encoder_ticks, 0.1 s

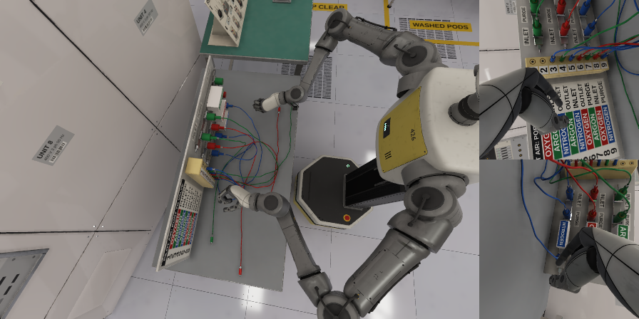R joints 46 62 -92 109 -27 -56 53, 628 -276 854, 64 -49 -59, 63 77 6, 11, tips 15 31 135, 16 70 135, 7 47 80, -11 43 71. L joints 46 68 -67 120 1 -57 26, 685 302 1014, 62 51 -60, -67 74 -5, 11, tips 15 -31 134, 17 -69 135, 7 -47 80, -11 -44 72. Torso joints 765. Base. Camera 546 369 1877, 12 -29 -95, -98 -16 -7
2568,2750,1001,3293,1744,1411,2647,11,15,31,135,16,70,135,7,47,80,-11,43,71,2574,2818,1283,3409,2063,1395,2347,11,15,-31,134,17,-69,135,7,-47,80,-11,-44,72,765,0,0,2048

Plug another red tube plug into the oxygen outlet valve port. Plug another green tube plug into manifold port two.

2550,2727,1010,3343,1803,1271,2641,12,15,31,134,16,70,135,7,47,80,-10,43,71,2569,2801,1278,3378,2062,1325,2397,10,16,-32,134,17,-69,135,7,-47,80,-11,-44,71,765,0,0,2048
